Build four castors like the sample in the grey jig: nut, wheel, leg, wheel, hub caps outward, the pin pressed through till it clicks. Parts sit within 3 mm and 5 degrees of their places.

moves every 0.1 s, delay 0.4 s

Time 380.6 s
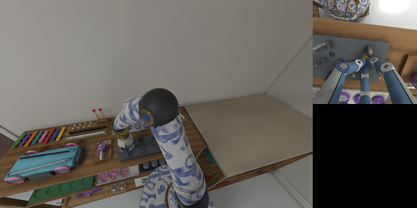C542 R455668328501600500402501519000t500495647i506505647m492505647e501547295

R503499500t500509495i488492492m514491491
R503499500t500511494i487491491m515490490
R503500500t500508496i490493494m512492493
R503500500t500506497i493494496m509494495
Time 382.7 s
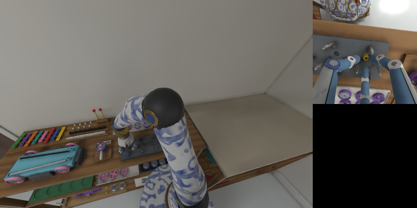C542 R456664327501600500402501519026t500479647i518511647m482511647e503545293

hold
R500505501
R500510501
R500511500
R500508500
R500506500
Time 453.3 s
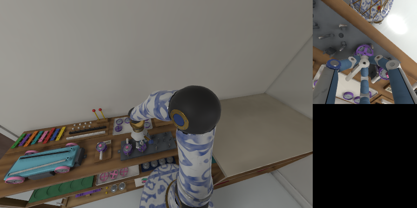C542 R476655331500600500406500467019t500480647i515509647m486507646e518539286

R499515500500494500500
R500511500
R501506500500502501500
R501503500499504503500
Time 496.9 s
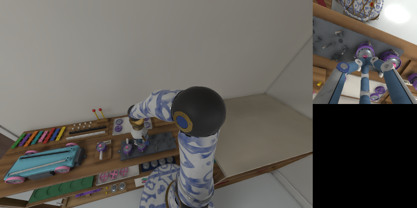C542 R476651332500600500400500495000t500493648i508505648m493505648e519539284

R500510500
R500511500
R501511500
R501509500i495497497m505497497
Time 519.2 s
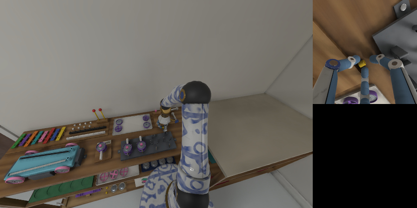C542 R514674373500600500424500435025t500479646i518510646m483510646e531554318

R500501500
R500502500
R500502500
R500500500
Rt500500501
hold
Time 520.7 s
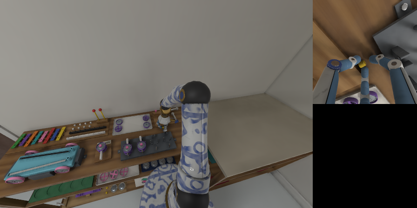C542 R514675373500600500424500435020t500482647i516509646m484509646e531554318

R500494501500504500500i496498500
R499493503500508500500i496497500
R498494506500516500500i495497500
R498495508500523500500i495497500
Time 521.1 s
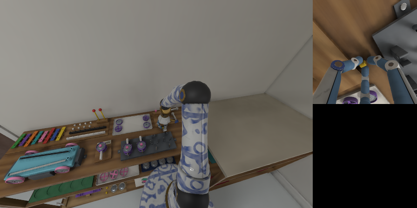C542 R514674372500600500424500435014t500485647i512507646m486509647e531554317

R499496510499529499500i495497500
R498497512499534499500t500504498i496498497m506496497
R497497513500536500500t500508497i493496495m510494496
R497498513500537500500i494497495m509494496
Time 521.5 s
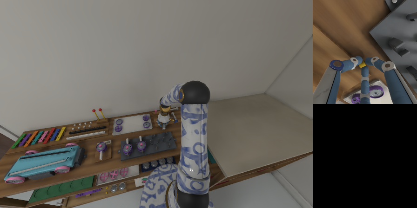C542 R514671374500600500413500450012t500484647i508504647m485509647e530553317

R497499513500537500500t500502501i501500502m501499501
R497500513500537500500t500502502m501499502
R498499512499537500500t500503501m502499501
R498500512499536500500t500506500m504498500
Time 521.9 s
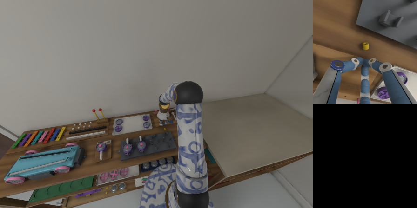C542 R513670380500600500400500500001t500489645i502501645m490506645e525555318

R498501512500532499500t500507499m505497499
R498501510500527499500i499499499m506497499
R498502507500521500500t500505497i496497497m505498497
R499503504500515500500t500506496i494495496m506497496
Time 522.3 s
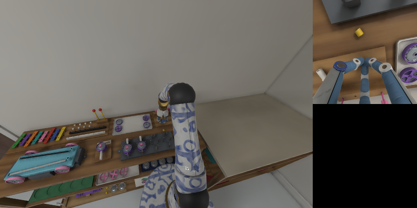C542 R511670385500600500417500555001t500490648i504503647m490505647e521558321

R500504502t500506497
R500505501m506497497
R500504500
hold
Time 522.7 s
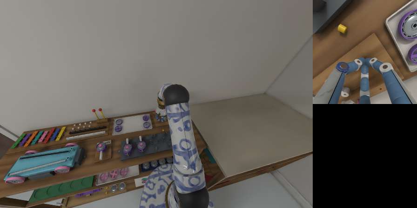C542 R511671389500600500443500582000t500493648i505504647m492504647e517561323

Rt500505497i495496497
R500500500500501500500
hold
hold
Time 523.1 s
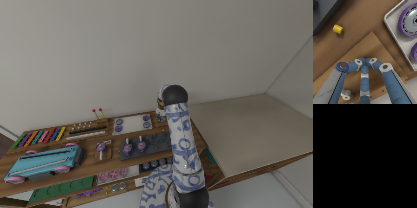C542 R511672390500600500446500584000t500493647i504504647m492504647e516562324

Rt500504498m505497497
R501500500t500500498i500499498m502499498
Rt500492499i508504499m495503499
Rt500487500i513507500m491506500
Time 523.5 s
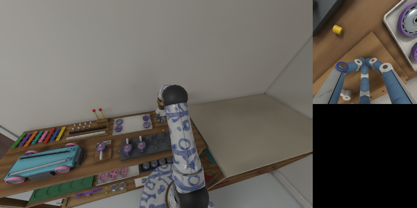C542 R510672390500600500446500584000t500493647i504504647m492504647e516562325

R500499500t500489500m491506500
R500497500t500494500
R500493500i503501500
R500488500
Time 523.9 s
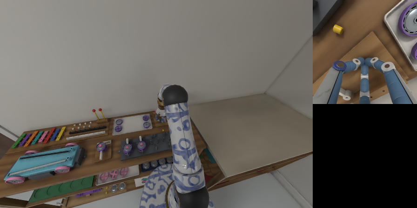C542 R511672390500600500446500584006t500488646i508506646m490505646e516562325

R500485500t500501500
R500486500i500499500
R500491500
hold
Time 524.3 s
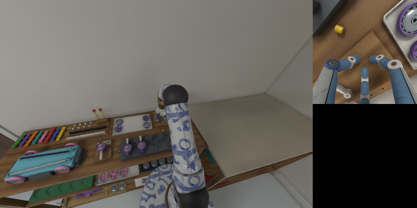C542 R511670390500600500446500584025t500479646i517511647m482510646e516561324

hold
Rm501500500
R500500499t500499500m500500501
R501498496500505500500
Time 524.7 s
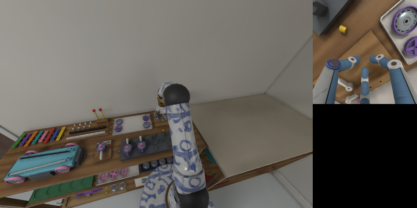C542 R511665390500600500446500584024t500480646i517510647m482510646e516559322

R501497491500512500500
R501497486500519500500
R502498482500525500500
R503499480500528500500
R502500480499528500500
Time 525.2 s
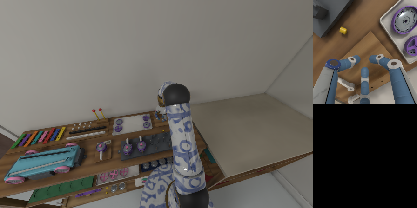C542 R511665388500600500451500587025t500480646i517510647m482510647e516558321

R502502479499528499500
R503503480499527499500
R502503482499524500500
R502504485500521500500e493496492
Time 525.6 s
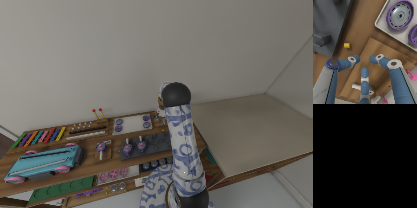C542 R512664380500600501488499599025t500479646i517510647m482510647e515554316

R501505489500515500500
R501505493499510500500
R501504497
hold
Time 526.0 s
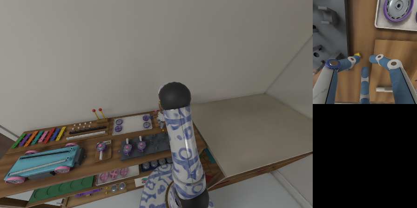C542 R513666372500600500527500596025t500479646i517510647m482510647e513551310

hold
hold
R500506500500499500500
R500512500500498500500
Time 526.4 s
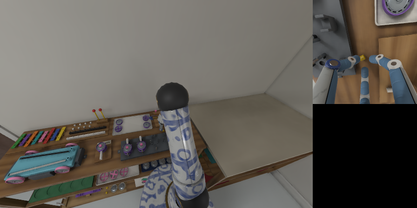C542 R513668369500600500539500592025t500479646i517510647m482510647e511551309

R500513500
R500511499
R500508500
R500505500
hold
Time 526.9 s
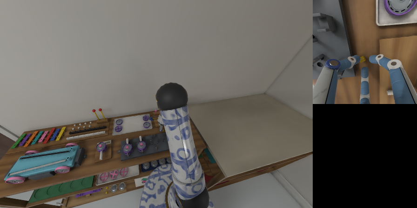C542 R513671369500600500538500593025t500479646i517510647m482510647e510552311

hold
hold
R500501500m500500499
R500502500
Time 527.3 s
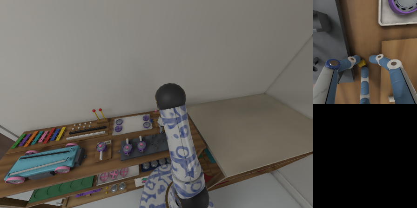C542 R513674369500600500537500593025t500479646i517510647m482510647e510553313

R500500500
Ri501501500
hold
hold
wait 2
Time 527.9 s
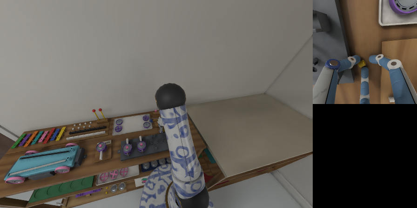C542 R513675369500600500537500593025t500479646i518510647m482510646e510554313

Rt500501500i499499500
Rt500504500i496498500m503498500
Rt500504500
Rt500504500i496498500m503498500
Rt500504500i496497500m504498500
Rt500504500i496497500
Rt500499500i496497500m499500500
Rt500499500i495498500m499500500
Ri495498500
